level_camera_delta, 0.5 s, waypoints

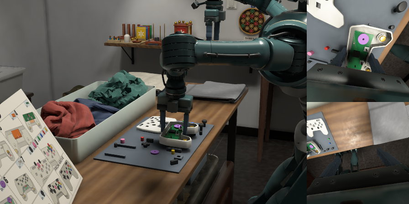R 238 251 1707, 0 100 0, 37 0 93, 110. L 66 500 1337, -3 100 5, 96 4 -28, 65. Base. Camera 1381, 0 29 96, 100 1 0

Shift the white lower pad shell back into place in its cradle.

R500500500 L503502502494511498495 B499500500
